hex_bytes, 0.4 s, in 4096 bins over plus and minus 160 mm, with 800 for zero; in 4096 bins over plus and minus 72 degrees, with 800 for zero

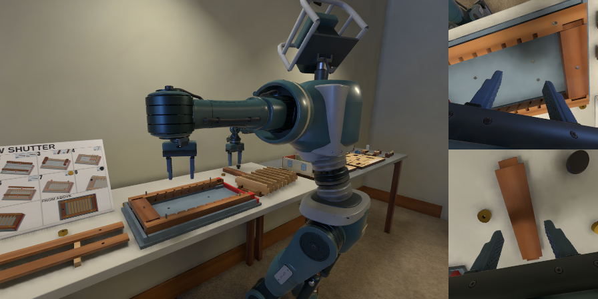R 65 317 1223, 0 100 -1, 78 0 63, 64. L -150 227 698, 0 100 0, -99 0 -10, 63. Base. Camera 388, 0 19 98, 100 0 0

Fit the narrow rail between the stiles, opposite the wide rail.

7FE7F7A1E8008008006C2800800800800800800F49800800800
